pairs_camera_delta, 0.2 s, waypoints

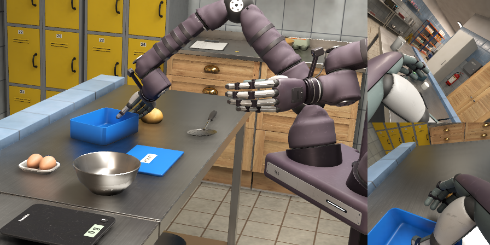R -210 -33 2174, -69 59 43, 35 -25 90, 60, tips 15 4 140, 21 80 140, 4 80 140, -13 80 136, -28 83 121. L 131 -85 1431, -93 -4 36, 36 -16 92, 114, tips 15 24 137, 21 -109 141, 4 -109 141, -13 -110 136, -28 -111 118. Camera 649, 5 -96 -28

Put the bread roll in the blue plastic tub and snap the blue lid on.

R: position x=+0 y=-9 z=-2 grip=-1 thumb thumb_x=+0 thumb_y=+0 thumb_z=-1 index index_x=+0 index_y=+0 index_z=+0 middle middle_x=+0 middle_y=+0 middle_z=+0 ring ring_x=+0 ring_y=+0 ring_z=+0 little little_x=+0 little_y=+0 little_z=-1 | L: position x=+0 y=+0 z=+0 rotation rx=+0.0 ry=+0.0 rz=+0.1
